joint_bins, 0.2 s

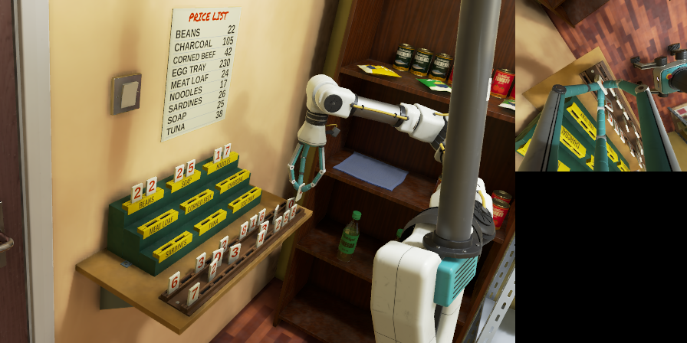R joints 131 66 -103 117 105 -96 -82, 561 -342 100, 0 0 -100, -66 75 0, 2, tips 0 -6 199, 10 5 200, -5 2 199. Torso joints 178. Base. Camera -80 733 711, 54 -72 -43, -74 -65 17

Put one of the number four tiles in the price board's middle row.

128 107 131 119 136 129 140 10 128 130 128 125 127 127 131 127 127 128 128 128 128
